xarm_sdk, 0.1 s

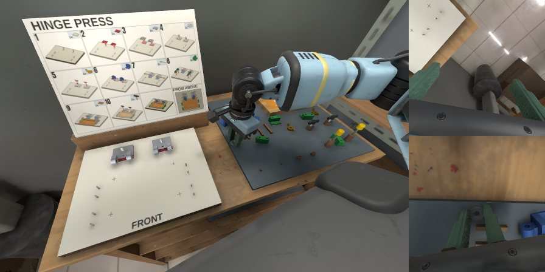R 460 -266 21, 0 0 -100, 99 12 0, 21. L 399 308 241, -1 0 -100, -42 91 0, 110. Base. Head -25 48. Camera 199 -33 418, 61 -28 -74, -42 -91 0
right.set_servo_cartesian([460.4, -266.1, 21.0, 180.0, 0.0, 97.1])
right.set_gripper_position(165)
left.set_servo_cartesian([399.0, 307.9, 241.4, 179.8, -0.3, -155.4])
left.set_gripper_position(850)
base.move(0.0, 0.0, 0.0)
head.move(-24.9, 48.0)

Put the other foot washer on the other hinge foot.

right.set_servo_cartesian([460.3, -266.5, 19.8, 180.0, 0.0, 97.1])
right.set_gripper_position(2)
left.set_servo_cartesian([399.1, 307.8, 241.5, 179.8, -0.3, -155.4])
